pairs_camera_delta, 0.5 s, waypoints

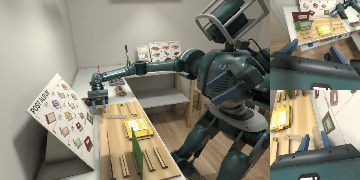R -192 115 889, 18 87 -46, -98 11 -17, 40. L 248 6 515, -69 56 46, 27 -40 88, 110. Base. Camera 1269, -4 -93 -36

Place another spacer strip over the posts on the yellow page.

R: position x=+2 y=+21 z=+9 rotation rx=+0.0 ry=+0.0 rz=-0.1 | L: position x=+0 y=+0 z=+0 | base forward=+0 left=+0 turn_left=+0.0
